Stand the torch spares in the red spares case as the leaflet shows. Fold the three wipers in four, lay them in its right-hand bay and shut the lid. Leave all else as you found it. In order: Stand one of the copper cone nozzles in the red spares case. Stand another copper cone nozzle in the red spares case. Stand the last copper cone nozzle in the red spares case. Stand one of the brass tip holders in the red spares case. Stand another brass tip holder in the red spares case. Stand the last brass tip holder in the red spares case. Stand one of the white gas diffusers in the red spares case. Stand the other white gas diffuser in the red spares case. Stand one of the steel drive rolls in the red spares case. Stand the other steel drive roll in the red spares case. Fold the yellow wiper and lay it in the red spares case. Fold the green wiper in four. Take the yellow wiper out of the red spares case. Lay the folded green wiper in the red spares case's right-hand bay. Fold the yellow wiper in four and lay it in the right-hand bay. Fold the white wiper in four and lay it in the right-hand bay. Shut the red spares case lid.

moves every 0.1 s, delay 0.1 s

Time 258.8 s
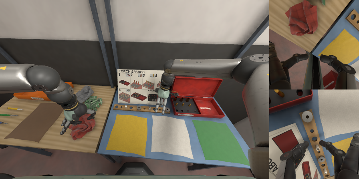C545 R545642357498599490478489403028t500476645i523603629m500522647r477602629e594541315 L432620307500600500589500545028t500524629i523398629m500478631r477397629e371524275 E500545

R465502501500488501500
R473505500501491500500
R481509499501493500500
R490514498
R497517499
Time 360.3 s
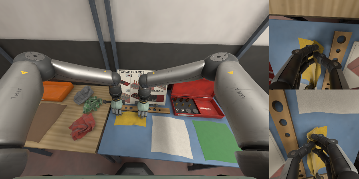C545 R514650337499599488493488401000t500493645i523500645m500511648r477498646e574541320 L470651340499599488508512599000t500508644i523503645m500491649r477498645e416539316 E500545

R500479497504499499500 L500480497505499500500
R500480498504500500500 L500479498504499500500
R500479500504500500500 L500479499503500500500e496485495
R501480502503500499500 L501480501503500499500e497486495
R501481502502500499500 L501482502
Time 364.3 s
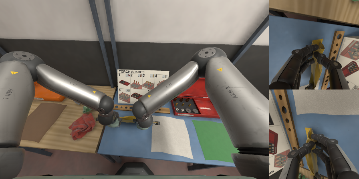C545 R513652320502592538494538408000t500493645i523500645m500511648r477498646e559540322 L469652322502592538506462592000t500508644i523503645m500491649r477498645e412543316 E500545

R499507487505500500500 L500508487504500500500e504520503
R500508487504500499500 L500508487504500500500e509515504
R500508487504500499500 L500508487504500500500e512513504
R500507488503500500500e479507497 L500507488504500500500e513511504
R500507488503500500500e479504496 L500507488503500500500e514510504
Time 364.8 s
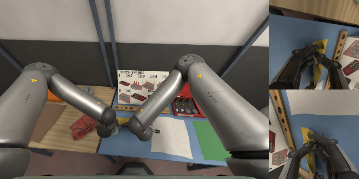C545 R512658314503589545495545411000t500493645i523500645m500511648r477498646e545546321 L469658316503589545505455589000t500508644i523503645m500491649r477498645e418553319 E500545

R500505491503500500500e477500494 L500504489503500500500e516505504
R500504491502500500500e479500495 L500504490502500500500e516503505
R500503492502500500500e485502496 L501503492502500500500e515503503
R500503493 L501503493e511504503
R501503494501500500500 L501502495501500500500e507503501
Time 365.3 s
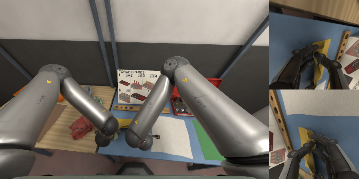C545 R512660309502587549495549413000t500493645i523500645m500511648r477498646e535547319 L468660312503587549505451587000t500508644i523503645m500491649r477498645e427555321 E500545

R501502496 L500502496501500500500
R501500497501500500500
hold
L501499498
hold
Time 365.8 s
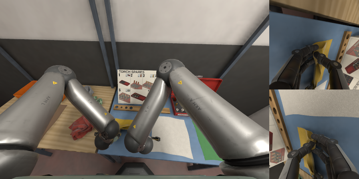C545 R512660308502586550495550414000t500493645i523500645m500511648r477498646e533548318 L468661311503587550505450587000t500508644i523503645m500491649r477498645e428556321 E500545

hold
R500499498 L501498498r500501500
R500498497499500500500t500500498i500507501m500498498r500506500 L500498497t500501499i500492502m500502497r500494501
Rt500486500i500520502m500511499r500515501 L500498497499500500500t500515501i500483502m500489498r500482502
R501498498t500476500i500525501m500519499r500528501 L501498497t500523501i500472502m500486498r500473501
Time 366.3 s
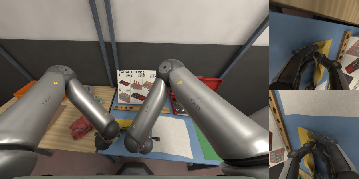C545 R512660308503587549495549413001t500493645i523503646m500511648r477501646e533547319 L468661310503587549506450587000t500508644i523500645m500490648r477496646e428555321 E500545

R500498497499500500500t500476501r500523501 L501497497t500523501m500480499
R500498497t500483500i500516500m500513500r500518500 Li500482500m500485500r500485500
R501498498499501500500r500511500 L501498497499500500500i500488500r500493500
R501498498 L501498497i500493500
R500498497499500500500 L500498497
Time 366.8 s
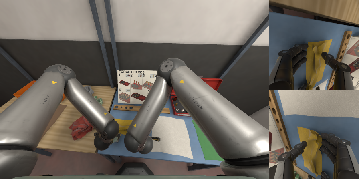C545 R512659307503588548494548412044t500469645i523529647m500530647r477528647e534547319 L468660309503588548505452588043t500531645i523472647m500471647r477471647e427555321 E500545

L500498497499500500500
R500498497499500500500 L501498497
R500498497 L501498497
R500498497499500500500 L501498496499500501500
R501498497 L501497497
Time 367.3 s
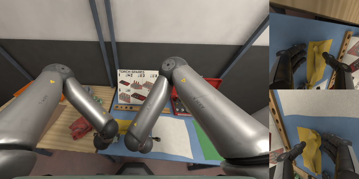C545 R512659306503589546494547412045t500468645i523530647m500531647r477530647e535546319 L468659309503588547505453588045t500532645i523470647m500470647r477470647e428554321 E500545

R501498497499500500500 L501497497
hold
R500499498 L500499497499500500500
hold
hold
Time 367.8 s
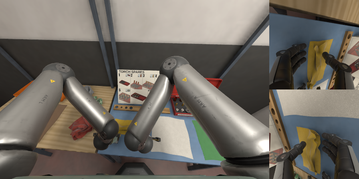C545 R512658305503589545494545411045t500468645i523530647m500531647r477530647e535545319 L468659308503589545506455589045t500532645i523470647m500470647r477470647e427553321 E500545

L501499499
R501499499
R501497499498500500500 L501496500499500500500
R501493500496500500500 L501493500496500500500
R501489502494500501500 L501489501493500501500
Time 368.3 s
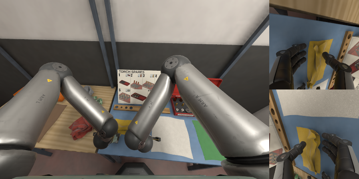C545 R512657305503590543494543410045t500468645i523530647m500531647r477530647e539544320 L468657308503590543506457590045t500532645i523470647m500470647r477470647e424551320 E500545

R501487503491500501500 L501485503491500501500
R501485504489500501500 L502483504490499500500
R501485506489500501500 L502484506489499500500
R500487507489500501500 L503487508489500501500
R500489509489500501500 L503489509489500501500
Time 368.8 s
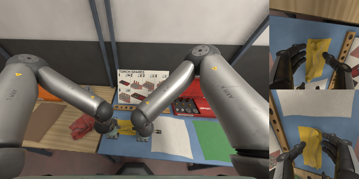C545 R512650308502597525494525403045t500468645i523530647m500531647r477530647e559536321 L469650311501597525506475597045t500532645i523470647m500470647r477470647e410541315 E500545

R500492511489500501500 L504490510489500501500
R500493512489500501500 L504492511489500501500
R499493512490500501500 L504493512489500501500
R499494511490500501500 L504494511490500500500e501495499
R500496508492500501500 L503495508493500500500
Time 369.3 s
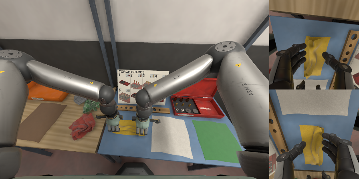C545 R511646314500600504494504400045t500468645i523530647m500531647r477530647e572534320 L470646317500600505506495600045t500532645i523470647m500470647r477470647e407538313 E500545

R500497505495500501500 L502497505495500500500
R500498502
hold
L500499499
hold
R501500499t500502500i500498500m500497500r500497500 Lt500498500i500502500m500502500r500502500
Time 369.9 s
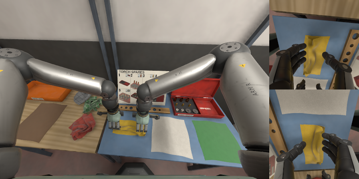C545 R511646316500600500494500400045t500468645i523530647m500531647r477530647e574535320 L471645318501600500506500600045t500532645i523470647m500470647r477470647e408537313 E500545

R501501500t500505500i500494500m500494500r500494500 L501501500t500495500i500505500m500506500r500506500
R500503501t500509500i500491500m500491500r500491500 L501504502t500492500i500509500m500509500r500509500
R500506503t500511500i500489500m500489500r500489500 L501506504t500489500i500511500m500511500r500511500
R500508504t500511500i500495500m500494500r500494500 L502507505500500501500t500489500i500510500m500506500r500505500
R500509505t500505500i500494500m500494500r500494500 L503508506t500495500i500505500m500506500r500505500
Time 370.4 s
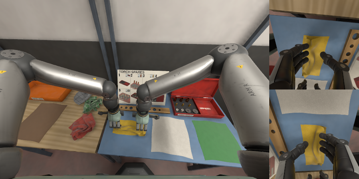C545 R511648317500600500494500400025t500477645i523520647m500520647r477520647e573537320 L471648320500600500506500600025t500523645i523480647m500480647r477480647e409539314 E500545

R501509506t500505500i500496500m500496500 L503510507t500495500i500504500m500504500r500504500
R501510506t500505498i500495499m500495499r500495499e495504501 L503510507t500497499i500502499m500503499r500503499
R500510505t500501500i500498500m500498500r500498500e493505501 L502510506t500491497i500505498m500505498r500506498
R499510504500500499500t500503499i500498499m500497499r500497499 L502511505t500498500i500501500m500501500r500501500
R500511503t500500501i500499500m500501500r500501500 L502512504t500496499i500502500m500502500r500502500
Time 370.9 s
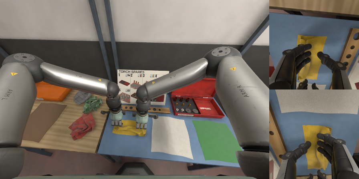C545 R511654321500600500494500400016t500482644i523516646m500516647r477516647e571539321 L473654324500600500506500600013t500516643i523485645m500485646r477485646e412543316 E500545

R500512502i500499500m500501500 L501512502t500502501i500499501m500499501r500499501
R501512500i500500501m500501500r500501500 L501512500t500502501
R501511499 L500512499
R500509499 L500510499
R500506499 L501507499i500499500
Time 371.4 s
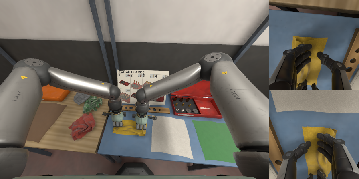C545 R511660321501600499494500400016t500482645i523516647m500516646r477516647e569544322 L473661325500600500506500600015t500517645i523485646m500485647r477484646e413548317 E500545

R500504499i500500499 L501505499
R500502499
L500500499
hold
hold
hold
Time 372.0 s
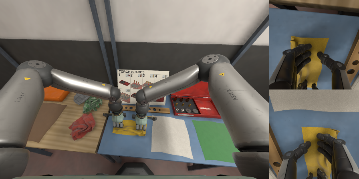C545 R511662322501600500494500400016t500482645i523516646m500516646r477516647e569545322 L473662325500600500506500600015t500517645i523484646m500485647r477484646e413549317 E500545

R501500499
L500500499
R500501499
L500501499
hold
R501500499
L501500499
R500501499 L501501499
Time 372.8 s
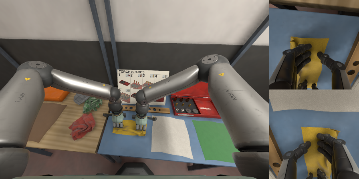C545 R511662322501600500494500400016t500482645i523516646m500516646r477516647e569545322 L473663325500600500506500600015t500517645i523484646m500485647r477484646e414549317 E500545

R500500499
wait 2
L500499499
hold
R500500498 L500500498499500500500
R500502497499501501500 L500501497498500500500
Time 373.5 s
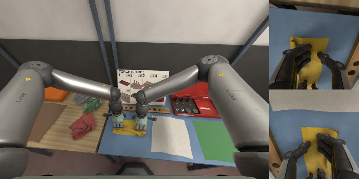C545 R511663321501600500494500400016t500482645i523516646m500516646r477516647e569546322 L473663325500600500506500600015t500517645i523484646m500485647r477484646e414550317 E500545

R500502496498501501500 L500501497497500500500
R501502496498500501500 L500502497
L500502498499500500500
hold
L500501498
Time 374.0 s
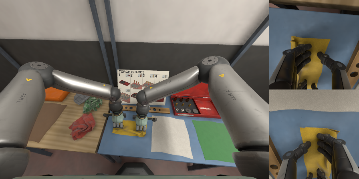C545 R511663321499600498493498400016t500483645i523516646m500516646r477516647e570547322 L473664325500600497506503600015t500517644i523484646m500485647r477484646e413550317 E500545

R500501499
hold
Lt500501501
R500500498
L500500499
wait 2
Rt500499500
Rt500496500i500503500m500502500r500503500 L500501498t500504501i500498500m500497500r500497500
R500501497t500492500i500506500m500506500r500506500 L500501497t500508501i500494500m500494500r500494500
R500500496t500487500i500509500m500509500r500509500 L500500496t500513500i500491500m500490500r500491500
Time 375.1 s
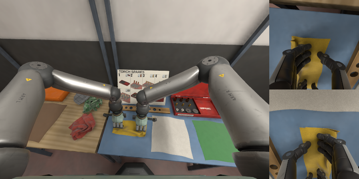C545 R511663320499600497493497400019t500481644i523518646m500518646r477518646e570547322 L473663324500600497506503600019t500519645i523482646m500482647r477482646e413550317 E500545

R500500496t500483500i500511500m500511500r500511500 L500500496t500517500i500489500m500489500r500489500
R500500497t500480499i500512500m500512500r500512500 L500501496t500521499i500488500m500488500r500488500
R500500496t500478499i500513501m500512500r500512500 L500500496t500522499i500488500m500488500r500488500
R500500496t500477498i500513500m500513500r500512500 L500500496t500523498i500488500m500487500r500487500
R500500496t500478498i500514500m500515500r500512500 L500500496t500523497i500484500m500484500r500487500
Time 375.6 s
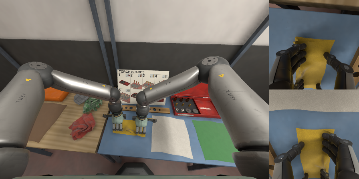C545 R510663318499600497493497400059t500457644i523534647m500534647r477534647e570547322 L473664322500600497506503600059t500543644i523466646m500466647r477466647e413550317 E500545

R500500496t500491500i500515500m500513500r500512500 L500500496t500509500i500487500m500487500r500488500
R500500496t500501501i500510500 L500499496t500500501
R500500496t500506502i500504500m500504500 L500499496t500494502
R500500496 L500500496i500499500m500499500
R500500496 L500500496
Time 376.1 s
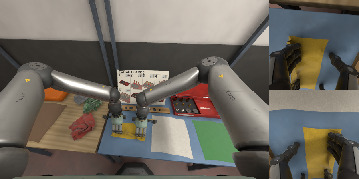C545 R510664317499600497493497400077t500451644i523547647m500546647r477545647e570547322 L472664321500600497506503600078t500549645i523454646m500454647r477455647e413551317 E500545

R500500495 L500500496
R501500495 L500501496
R501500496t500502500 L500501495
R500501496 L500501495
R500500496 L500501495t500498500
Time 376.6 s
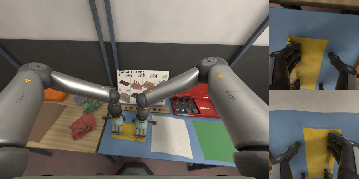C545 R510664315499600498493498400077t500451645i523546647m500546647r477546647e570548322 L472664319500600497506503600077t500549645i523454646m500454647r477455647e412551317 E500545

R500500495 L500500495
R500500496t500502500 L500500495
R500500496t500502501 L500500496t500497500
R500500495 L500500496
Rt500502501i500499500 L500500496
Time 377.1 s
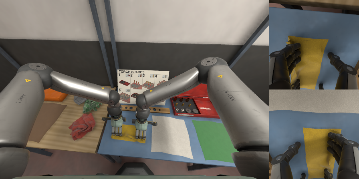C545 R510664313499600498493497400076t500452645i523546647m500546647r477546647e570548322 L472664317500600497506503600077t500548645i523454646m500454647r477455647e412551317 E500545

R500500497t500503500
hold
hold
R500497499i500499500m500499500r500499500 L500499499i500501500m500501500r500501500
R500493499t500504500i500496500m500496500r500496500 L500498499t500495500i500504500m500504500r500504500
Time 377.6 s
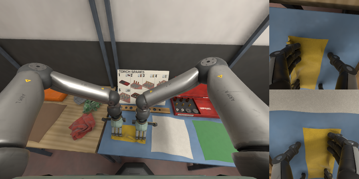C545 R510663313499600497493497400074t500453645i523546646m500546647r477546647e570547322 L472664317500600497506503600076t500548645i523454646m500454647r477455647e412551317 E500545

R500489500t500506500i500492500m500492500r500492500 L500496499t500493500i500508500m500508500r500508500
R500487499t500509500i500490500m500490500r500490500 L500494499t500490500i500511500m500510500r500510500
R498484499t500511500i500488500m500488500r500488500 L500493499t500489500i500512500m500512500r500512500
R497483498500501500500t500512500i500488500m500488500r500488500 L500492499t500488500i500512500m500512500r500512500
R496485498500504500500t500512500i500488500m500488500r500488500 L500491500t500488500i500512500m500512500r500512500
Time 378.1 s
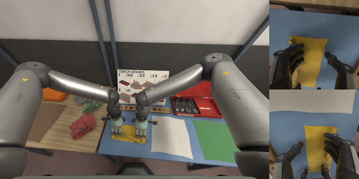C545 R509656313499600497493497400051t500464645i523533647m500533647r477533647e571543321 L472661317500600497506503600051t500536645i523467647m500467647r477468647e411549316 E500545

R496490498500508500500t500503500i500499500m500499500r500499500 L500490500t500490500i500505500m500505500r500505500
R496493498500512499500t500513497i500494499m500494499r500494499 L500489499t500495500i500505500m500505500r500505500
R496495498500514499500t500502500i500498500m500498500r500498500 L498488499t500499500i500501500m500501500r500501500
R496496497500514500500t500502500i500499500m500499500r500499500 L496489500t500495498i500504499m500504499r500504499
R495495497500514500500t500510498i500494499m500494499r500494499 L495489500t500499500i500501500m500501500r500501500
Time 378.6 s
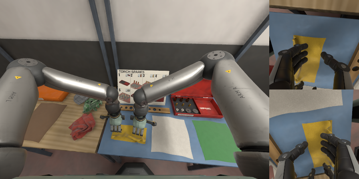C545 R507652312499600497471497404035t500473645i523526646m500526646r477526646e570542321 L471655317500600497506503600036t500528645i523475646m500474647r477475647e409545315 E500545

R495495498501515499500t500501500i500499500m500499500r500499500e496498501 L494489500500501500500t500497500i500502500m500502500r500502500
R495496497501515499500t500505499i500498500m500497500r500497500e495498501 L492491500500502500500t500492498i500504499m500504499r500504499
R494496497500515500500t500497501m500500501r500501501e495500500 L491492501500503500500t500500501i500500501m500501500r500500501
R494495497500515500500e495501500 L490492501i500499500r500499500
R494495497501515500500 L491493501500502500500
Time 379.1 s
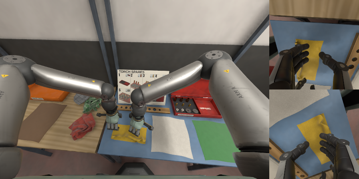C545 R504650311499600498445498416030t500476644i523524646m500524647r477524647e567541322 L467651318500600497510503599029t500524645i523477647m500477646r477477647e404542312 E500545

R494496496501515500500 L490493501501502500500t500502500
R494496497500515500500 L490493500501502500500
R494495498500515499500 L490493500500502500500
R495496497500514499500 L490494501500502501500
R495496497500514500500 L490493501500502501500
